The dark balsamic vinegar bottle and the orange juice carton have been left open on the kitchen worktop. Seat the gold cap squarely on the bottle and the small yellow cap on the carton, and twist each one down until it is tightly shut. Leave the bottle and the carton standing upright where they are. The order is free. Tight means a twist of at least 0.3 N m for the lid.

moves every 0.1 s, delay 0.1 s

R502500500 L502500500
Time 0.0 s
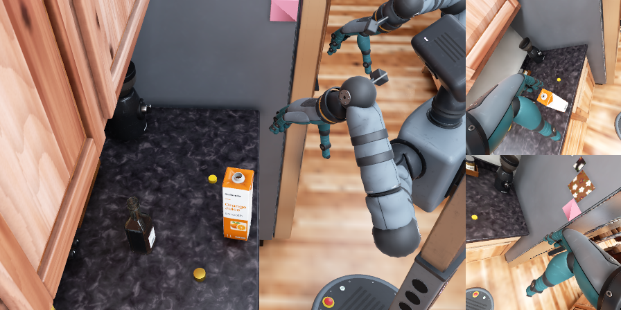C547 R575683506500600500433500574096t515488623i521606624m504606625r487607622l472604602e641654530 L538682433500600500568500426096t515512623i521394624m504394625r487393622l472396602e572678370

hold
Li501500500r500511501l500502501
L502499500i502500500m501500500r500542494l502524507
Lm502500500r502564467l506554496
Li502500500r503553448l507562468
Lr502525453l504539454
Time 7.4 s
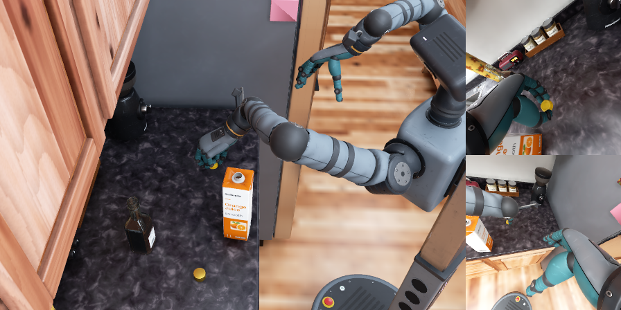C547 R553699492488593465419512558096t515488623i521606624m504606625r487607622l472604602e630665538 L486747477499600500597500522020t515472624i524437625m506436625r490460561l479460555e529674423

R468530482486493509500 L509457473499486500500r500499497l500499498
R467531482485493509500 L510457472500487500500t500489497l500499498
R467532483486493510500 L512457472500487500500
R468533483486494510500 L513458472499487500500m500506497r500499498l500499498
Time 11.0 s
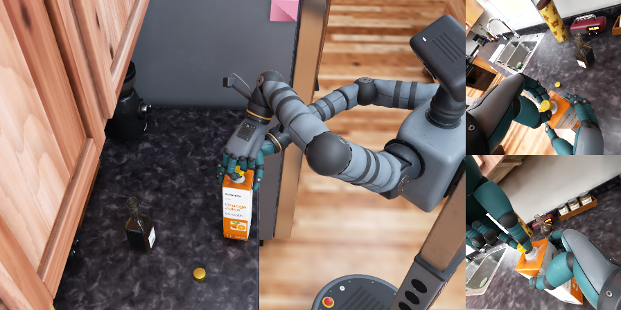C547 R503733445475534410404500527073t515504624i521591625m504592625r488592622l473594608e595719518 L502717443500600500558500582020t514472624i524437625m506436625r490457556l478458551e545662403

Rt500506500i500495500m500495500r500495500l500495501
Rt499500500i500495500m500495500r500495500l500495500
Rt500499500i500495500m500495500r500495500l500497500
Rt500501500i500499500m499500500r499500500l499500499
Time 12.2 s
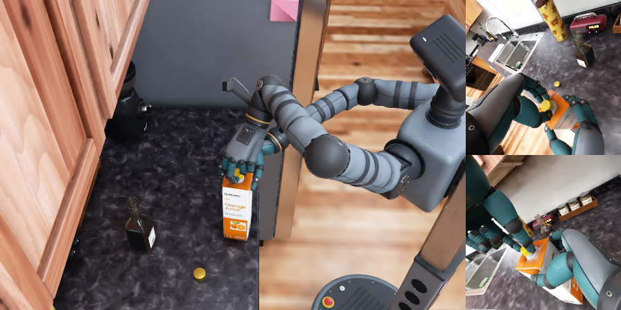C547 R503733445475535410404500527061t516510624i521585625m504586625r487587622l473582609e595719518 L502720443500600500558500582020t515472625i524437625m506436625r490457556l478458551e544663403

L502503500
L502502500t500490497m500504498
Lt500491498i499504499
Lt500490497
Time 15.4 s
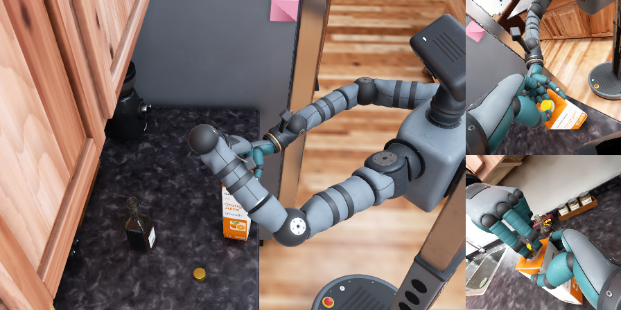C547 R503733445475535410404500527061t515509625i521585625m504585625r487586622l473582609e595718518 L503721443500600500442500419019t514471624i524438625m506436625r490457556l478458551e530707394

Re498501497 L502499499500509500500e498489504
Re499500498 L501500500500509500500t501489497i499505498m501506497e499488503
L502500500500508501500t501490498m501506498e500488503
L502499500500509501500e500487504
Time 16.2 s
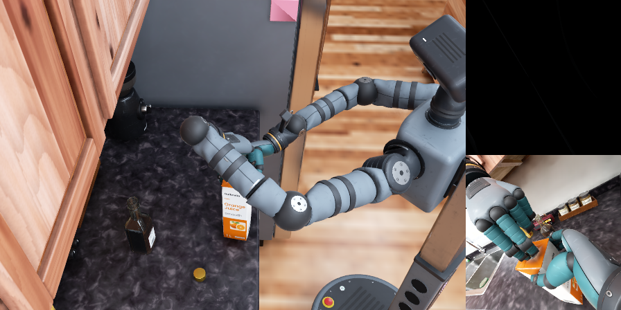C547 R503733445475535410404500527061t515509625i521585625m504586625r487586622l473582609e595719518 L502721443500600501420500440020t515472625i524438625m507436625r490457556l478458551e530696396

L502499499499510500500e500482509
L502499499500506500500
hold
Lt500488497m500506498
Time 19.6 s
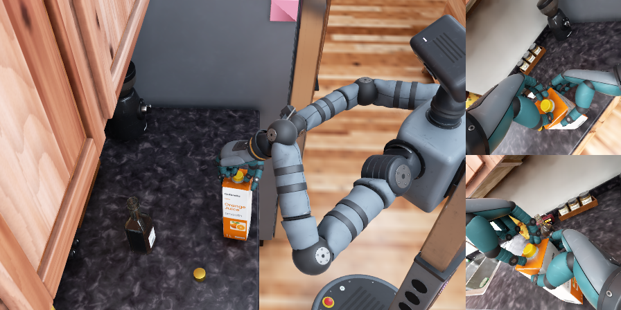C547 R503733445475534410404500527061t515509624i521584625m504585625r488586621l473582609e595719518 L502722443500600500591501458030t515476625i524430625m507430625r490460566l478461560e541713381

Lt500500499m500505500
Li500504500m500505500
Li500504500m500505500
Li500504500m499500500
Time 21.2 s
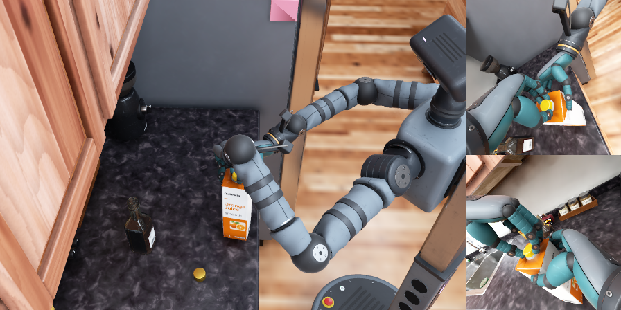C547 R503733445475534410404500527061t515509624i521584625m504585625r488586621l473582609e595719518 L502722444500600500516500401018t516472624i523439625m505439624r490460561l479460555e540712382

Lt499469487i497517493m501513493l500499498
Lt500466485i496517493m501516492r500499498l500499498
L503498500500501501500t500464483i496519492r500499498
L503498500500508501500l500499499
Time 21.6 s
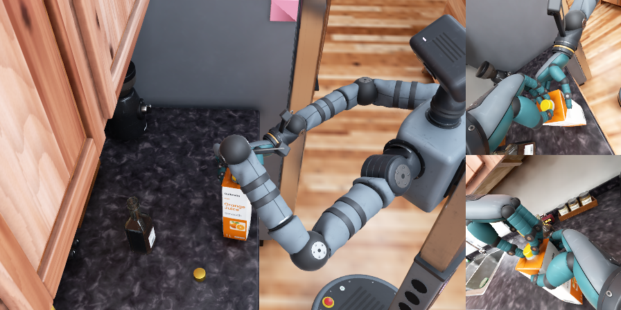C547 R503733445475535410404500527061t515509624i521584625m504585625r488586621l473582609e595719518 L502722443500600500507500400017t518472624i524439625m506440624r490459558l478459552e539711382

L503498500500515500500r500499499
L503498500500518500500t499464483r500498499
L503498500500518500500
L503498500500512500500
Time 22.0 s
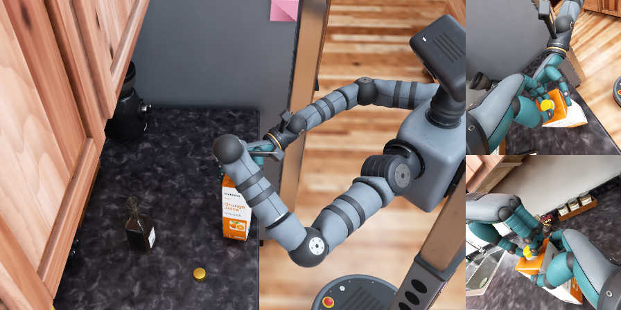C547 R503733445474535410404500527061t515509625i521584625m504585625r488586621l473582609e595719518 L502722443500600501489501401017t519472624i524439625m507440624r490458556l478458551e538709384

hold
hold
L504498500499507500500t495464484
L504498500499512500500
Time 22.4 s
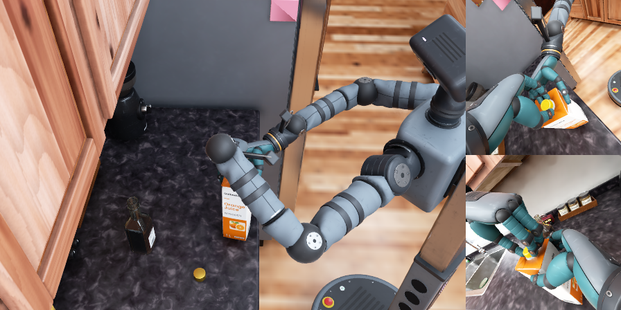C547 R503733445474535410404500527061t515509625i521584625m504585625r488586621l473582609e595719518 L502722443500600501480501402017t520472624i524439625m507440624r490457556l478458551e537707385

L504498500499514500500
L504498499500514500500
L504498499500509500500t493464483i497518492
hold
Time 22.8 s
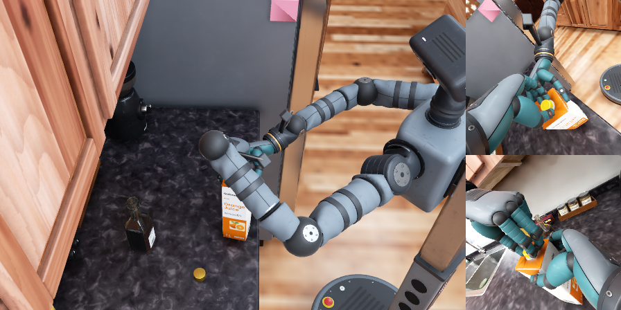C547 R503733445474535410404500527061t515509625i521584625m504585625r488585621l473582609e595719518 L502722443500600501463501407017t521472624i524439625m507440624r490457556l478458551e535704387

hold
L504498500500509500500t491464483i497517493
L504498500500514500500
L503498500499510500500
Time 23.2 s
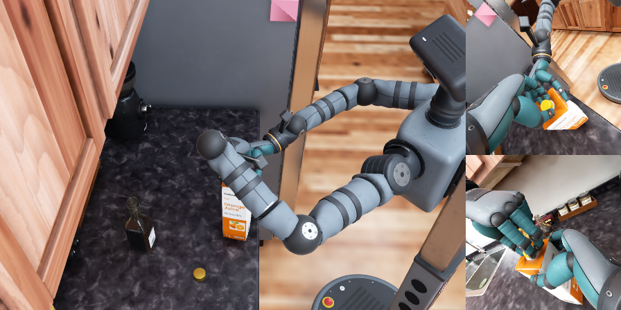C547 R503733445474535410404500528061t515509625i521584625m504585625r488585621l473582609e595719518 L503722443500600501456500410017t521472624i524440624m507440624r490457556l478458551e535703388

Rt499539491i500480498m500490499r500494501
Lt489464483
L504498499500502500500
hold
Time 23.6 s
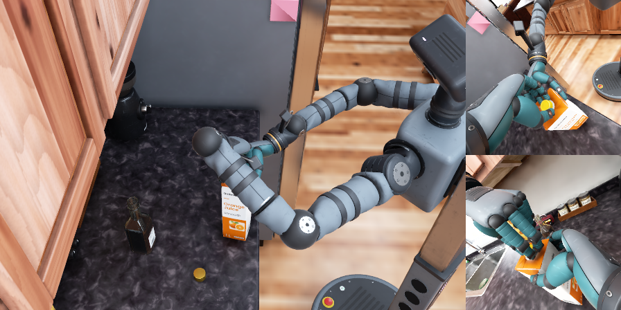C547 R502733445474535410404500528061t516509625i521584625m504585625r488585622l473582609e595719518 L502722443500600500450500413017t521472624i524440624m507440624r490457556l478458551e534702389

Rt499531495i500485499m500492500r501496500 Lt495472489i498512495m499512494
Rt499511500i500495500m500498500r500499500 Lt496490498i499504499m500504499
Rt500499500i500501500m500501500r500501500l500501500 Lt500501500i500499500m500499500
Ri500502500m500502500r500502500l500502500 Lt499501500i500499500
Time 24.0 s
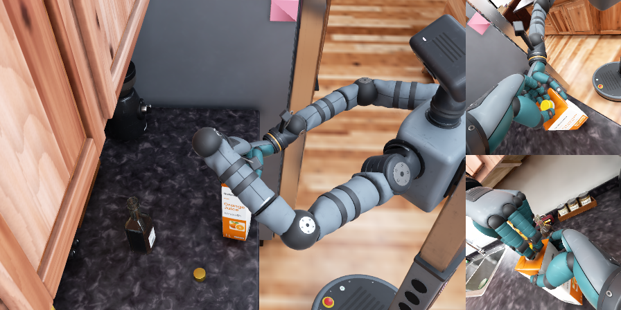C547 R502733445474535410404500528062t516507625i521584625m504584625r488585622l473582609e595719518 L503722443500600501449500414017t522472624i524440625m506440624r490457556l478458551e534702389

Rt500500499i500503500m500502500r500503500l500503500 Lt499501500i500498500m500498500
Rt500499500i500502500m500503500r500503500l500503500 Lt498502500i500498500m500498500
Rt500495500i500505500m500505500r500505500l500506500 Lt497505500i500494500m500493500r500501501l500501501
Rt500490500i500510500m500510500r500510500l500511498 Lt495509500i500490501m500487500r500501502l500500503
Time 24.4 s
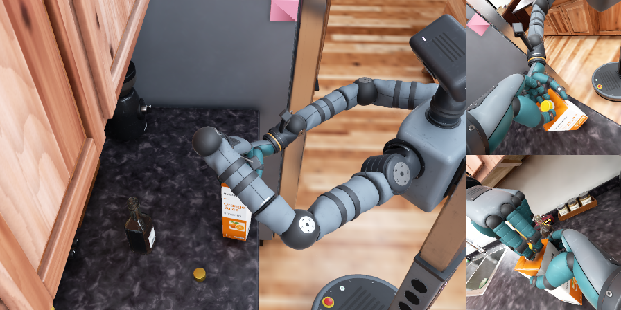C547 R503733445474535410404500527067t516505624i521587625m504587625r488588622l472585609e595719518 L503722443500600500448500414022t522475624i524437625m506437625r490457556l478458551e534702389

Rt499488500i500514500m500514500r500515500l500513495 Lt495506500m500490500r500502506l500501504
Ri500508501r500511500l500510496 Lt496503500i500494500r500501504l501503504
Rt500497500i500504500m500505500r500504499 Lt498499500r500503504l501502505
Rm500499500 Lt499499500r500502503
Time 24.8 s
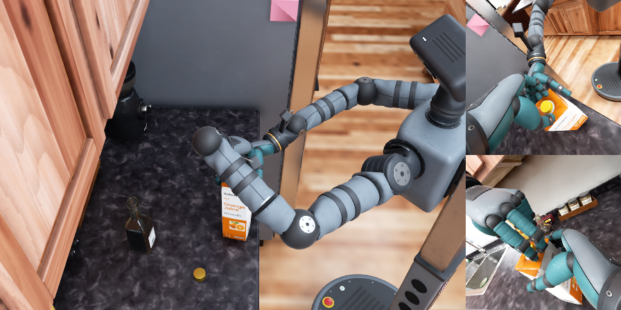C547 R503733445475535410404500527090t515494624i521599625m504599626r488600622l473595607e595719518 L503722443500600500448500414039t517482624i524428626m506426625r490459560l478459554e534702389

Rt500501500m500499500 Lt499499500i500499500r500502503
Lr500500502l500500502
Lr500500502
Lr500499501
R504500500 L502498500r500499501
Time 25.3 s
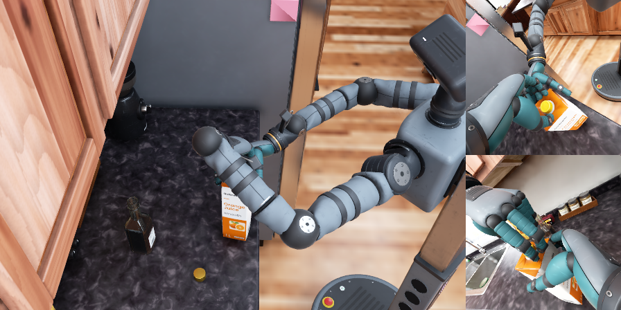C547 R503733445475535410404500527090t515493624i521596627m504601625r488601621l472600605e595718518 L503722443500600500448500414039t515481624i524427625m506426625r490461564l478461559e534702389

R506501505 L502495500r500499501
R508503512 L502492500
R510506520 L502489500
R511509526 L502487500
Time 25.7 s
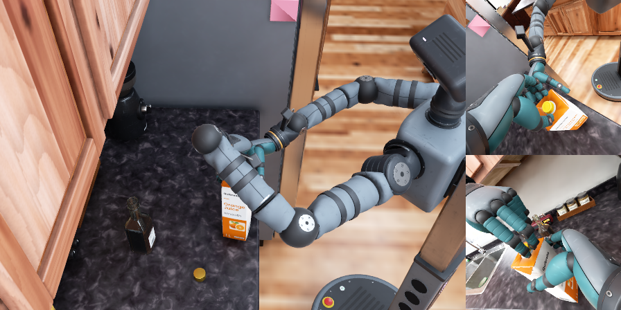C547 R504734449475535410404500527090t515493624i521596627m504601625r488601621l472600605e597719521 L503720443500600500448500414039t515481624i524426625m506426625r491460566l478461560e533701390

R511510528 L502488500
R511510526 L502490500
R509507518
R507503510
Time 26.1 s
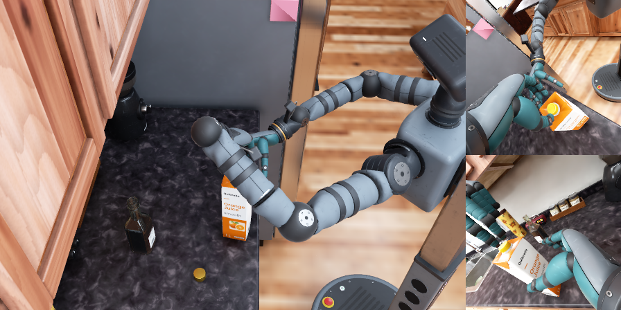C547 R508739461475535410404500527090t515493624i521596627m504601625r488601621l472600605e602721529 L503715443500600500448500414039t515481624i524426625m506426625r491460566l478461560e533699391

R505501504
hold
L502499500
hold
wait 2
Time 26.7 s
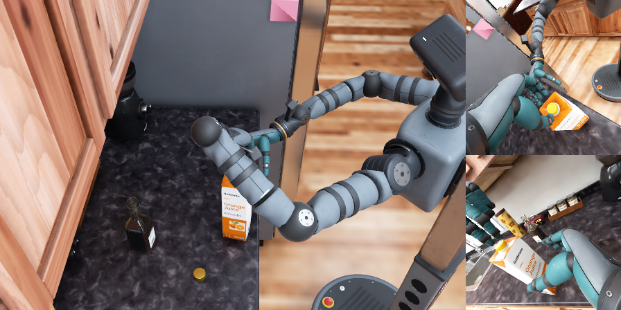C547 R509739463475535410404500527090t515493624i521596627m504601625r488601621l472600605e604722531 L503715443500600500448500414039t515481624i524426625m506426625r491460566l478461560e533699391

hold
L503500500
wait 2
L502499500
hold
R501503505499501500500t500503500i500503498m500497500r500497500l500499501 L502496500500498500500t500504500i500495500m500496500
R500508515499503500500 L502491500500493500500
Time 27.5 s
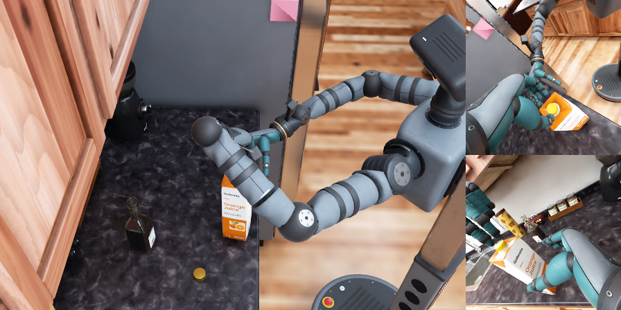C547 R509739463475535410404500527090t515493624i521596627m504601625r488601621l472600605e604722531 L503715443500600500448500414039t515481624i524426625m506426625r491460566l478461560e533699391

R499513526499505500500 L502487500500489500500
R498516533498506500500i500504498 L502486500500486500500
R501520538496508501500i500504498 L501486500500484500500
R506521542495510503500i500505498 L500487499500483500500
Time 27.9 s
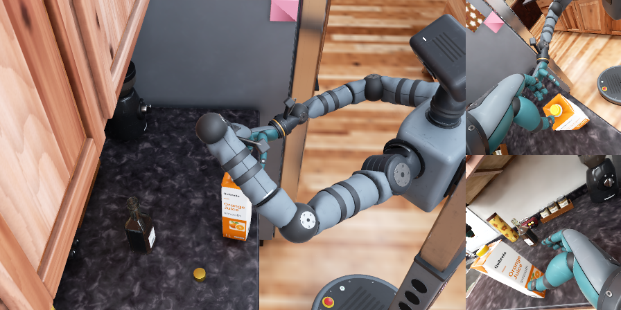C547 R507745474469533411406501533086t515496624i521595627m504598625r488599621l472598605e607728533 L503710443500600500462500407047t515484624i524422625m507422625r491460566l478461560e533699390

R510520542497509504500t500505501i500506498m500499500 L498489499500482501500
R511517537501506502500t500499500i500507498l500501500 L496491499500482501500
R508513529503502499500t500499500i500504498l500500501 L494492498500482500500
R502509521505499497500 L492494497500481500500
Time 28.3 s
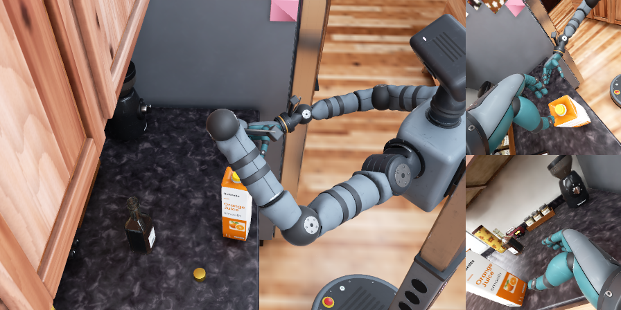C547 R509753490457527414410499544084t515498625i521596627m504598625r488599621l472598605e617739536 L501706443500600500485500401047t515484624i524422625m506422625r491460566l478461560e534699389

R500506512504499497500 L489496497500481500500
R500501504 L487498497500482500500
Rl500501500 L486499497500482500500
Rt500502500i501507498 L484500497500482501500
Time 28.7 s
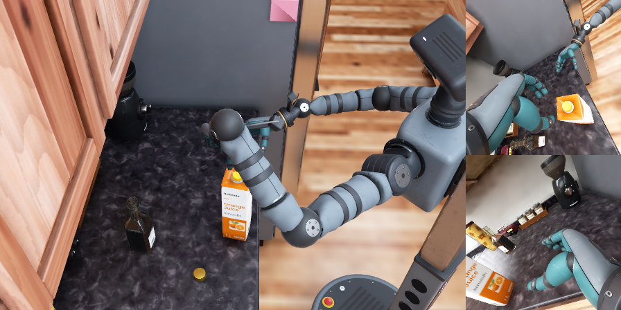C547 R509757499459534415410500544085t515496625i520596627m504597625r488599621l472598605e618740536 L496704442500600500518500402047t515484624i524422625m506422625r491460566l478461560e534700388

Rt500509501i500503499m500498500 L480501496500482501500
Rt500517501i500499500m500496500 L477502495500482500500
R502499500t501518501i500496501m500495500 L473504494499481500500
Rt500492499i501505498m500502500 L470506494499481501500
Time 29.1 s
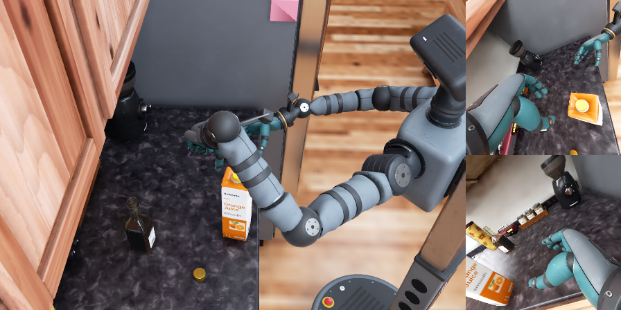C547 R509757499458534415410500544076t515504625i520595627m504595625r488599621l472599605e618740536 L486704440501600500545500411047t515484624i524422625m506422625r491460566l478461560e534699389

L467507493500482501500
Ri500506498 L464508492500482501500e497491508
Ri500505498 L460511492500482501500e496487511
Ri500504498 L457511491500482501500e492485518
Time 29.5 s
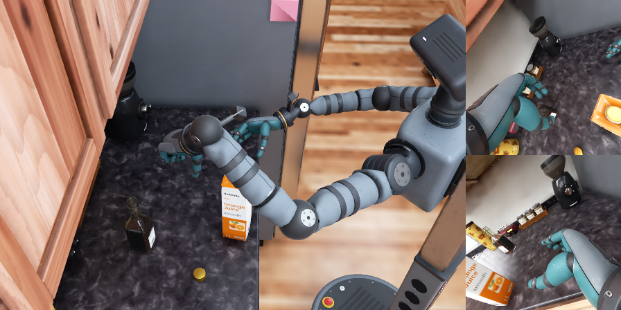C547 R509757499458534415410500544083t515498625i521595627m504597625r488599621l472599605e618740536 L470708437501600500569499427047t515484624i524422625m506422625r491460566l478461560e533696392

Ri500504498 L457514491500481501500
Rt500506501i500506499m500499500 L457516491500481501500
Rt500512501i500503499m500497500 L461516492500481501500
Rt501518501i500499500m500495500 L469515494499482501500
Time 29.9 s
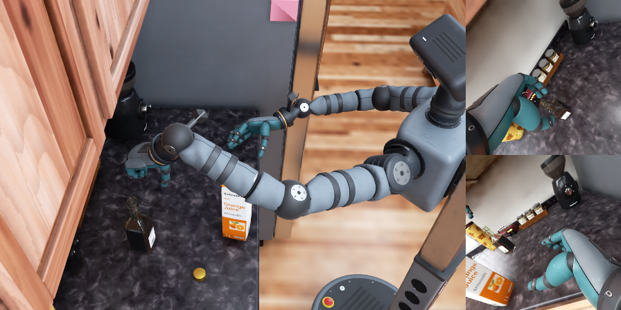C547 R509757499458534415410500544085t515496624i521595627m504597625r488599621l472599605e618740536 L453714433501600500585499447047t515484624i524422625m506422625r491460566l478461560e529690401

Rt500495499i500500499m500501500 L479514496499483502500
Ri500500499 L489512497500484502500
L496509498500487501500
L501506499500491500500
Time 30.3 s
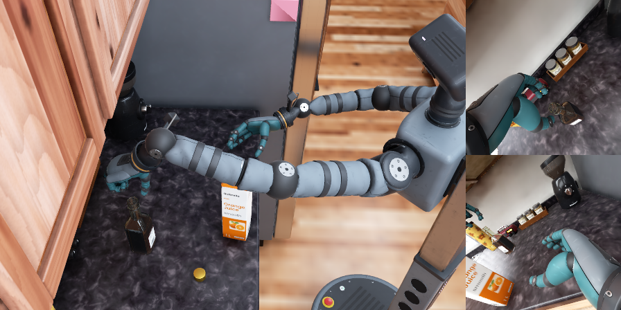C547 R509757499458533415410500544076t515505625i521596626m504595625r488599621l472599605e618740536 L439720431500600500596500472047t515484624i524422625m506422625r491460566l478461560e525690411

L503503501500494501500
hold
hold
hold
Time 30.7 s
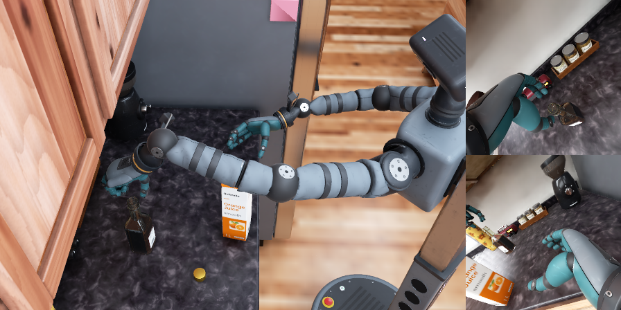C547 R509757499458534415410500544086t515496624i521597626m504597625r488599621l472599605e618740536 L438723430499600500599500484047t515484624i524422625m506422625r491460566l478461560e525691410

hold
hold
L505499500
hold
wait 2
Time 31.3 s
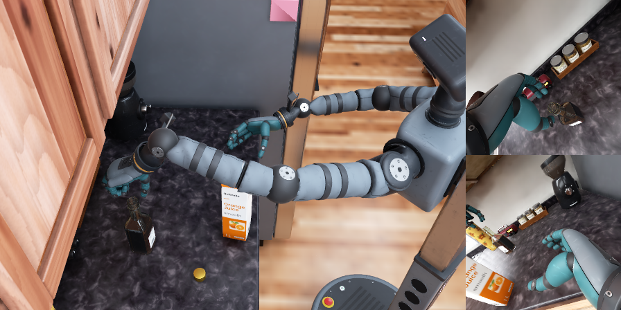C547 R509757499458534415410500544086t515496624i521597626m504597625r488599621l472599605e618740536 L438723430499600500599501484047t515484624i524422625m506422625r491460566l478461560e525691409

L502512500t500498500i500502500m500501500
L501525499t500494500i499502500m500502500
L502529499t500499500
L503527500t500496500i500501500
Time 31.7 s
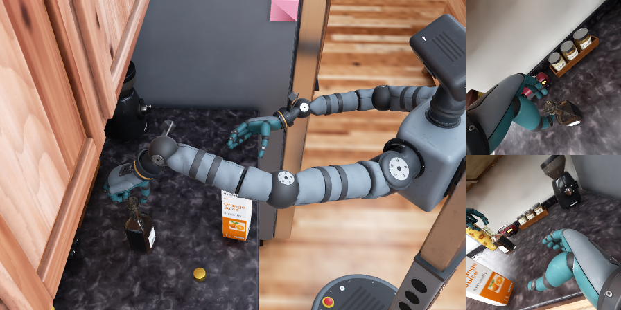C547 R509757499458534415410500544086t515496624i521597626m504597625r488599621l472599605e618740536 L438730430500600500599500484043t515481624i524423625m506423625r491460566l478461560e525693408

L503520500t500502500
L503512500
L503507500
L504504500
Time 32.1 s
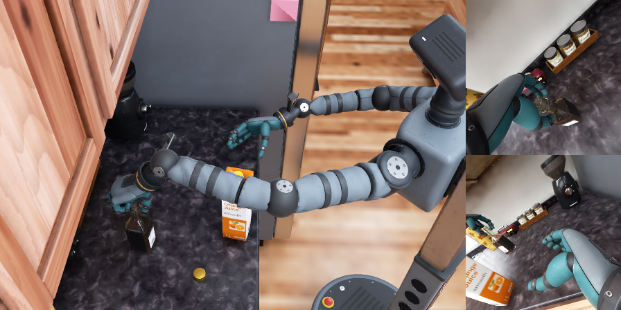C547 R509757499458534415410500544086t515496624i521597626m504597625r488599621l472599605e618740536 L438739430499600500599501484043t515482624i524424625m506424625r491460566l478461560e526697405

hold
hold
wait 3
L502498500
hold
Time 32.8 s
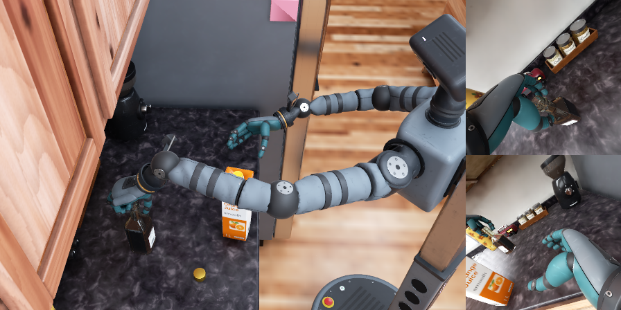C547 R509757499458534415410500544086t515496624i521597626m504597625r488599621l472599605e618740536 L438739430499600500599500484044t515483624i524424625m506424625r491460566l478461560e526698404

hold
hold
Lt500495500i500504500m500504500
hold
Li500504500m500504500
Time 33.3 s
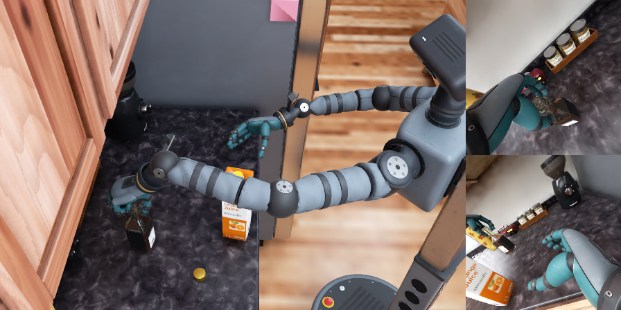C547 R509757499458534415410500544086t515496624i521597626m504597625r488599621l472599605e618740536 L438739430499600500599501484040t515481624i524426625m506426625r491460566l478461560e526697405

Lt500496500i500504500m500504500
Lt500497500i500504500m500504500
Lt500497500i500504500m500504500
Lt500496500i500504500m500504500
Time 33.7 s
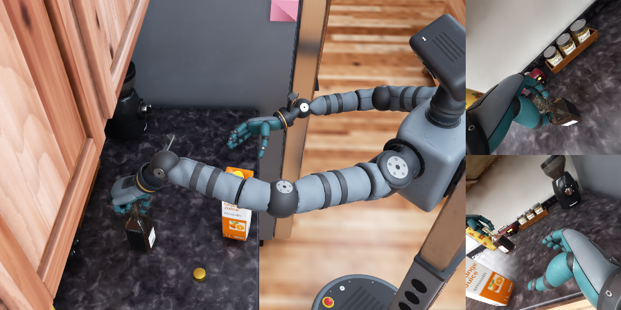C547 R509757499458534415410500544086t515496624i521597626m504597625r488599621l472599605e618740536 L438739430499600500599501484030t515476624i524431625m506431625r491460566l478461560e526697405

Lt500496500i500504500m500504500
Lt500501500i500504500m500504500
Li500504500m500504500
Li500504500m500504500
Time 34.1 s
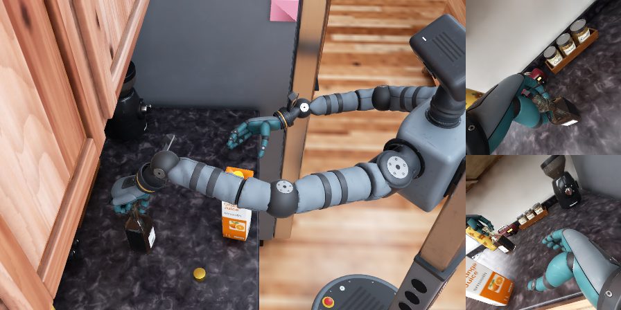C547 R509757499458534415410500544086t515496624i521597626m504597625r488599621l472599605e618740536 L438739430499600500599501484024t515475624i524435625m506435625r491460566l478461560e526697405

Li500504500m500504500
Li500504500m500499500
Li500505500m500499500
Lt500494499i499501499m500502499
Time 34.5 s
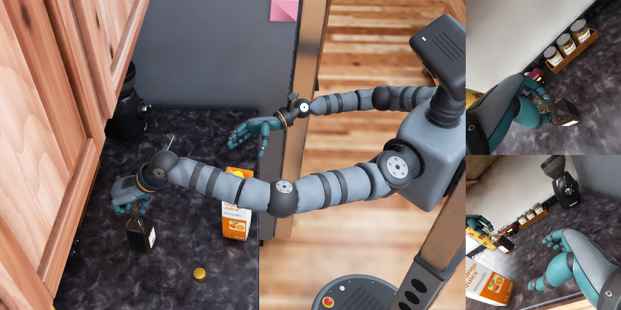C547 R509757499459534415410500544086t515496624i521597626m504597625r488599621l472599605e618740536 L437739430499600500599501484023t515477624i524439625m506437625r491460566l478461560e526697405

Lt501486497i499505498m500507498r500500498l501500498
Lt501485497r500500497
Li499507498m499507498l501499497
L504497500t501485496i498508497m499508497r500500497l501500497
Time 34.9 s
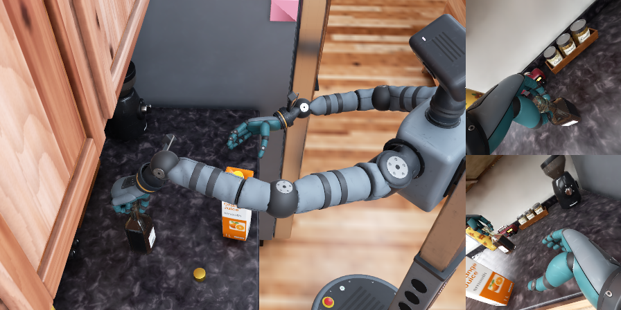C547 R509757499458534415410500544086t515496624i521597626m504597625r488599621l472599605e618740536 L438739430499600500599501484020t515474624i524439625m507438625r491460564l479461558e526697405

L504493501500501500500r500500497
L507488504l500500498
L512483508500502500500t501483495i499508497m500508496r499500497l500500498e501492500
L518483512500503500500t501481494i499509497m500509496l500500498
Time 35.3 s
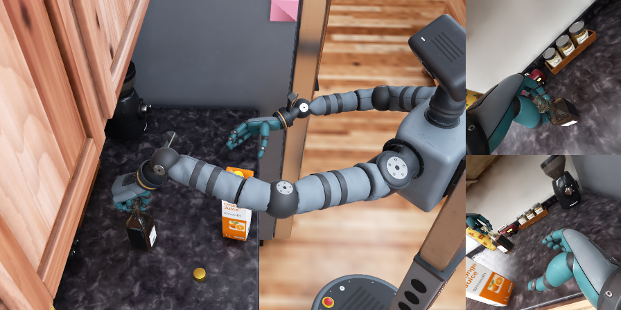C547 R509757499459534415410500544086t515496624i521597626m504597625r488599621l472599605e618740536 L438738431500600500599500483020t515474624i523439625m506439625r491460561l479461555e526697404

L524485517t501478493i498511496m500510495r500499497l500499498
L529488521500502500500r500499498l500499498
L532491524500503500500m499511495
L534494526r500499499l500499498
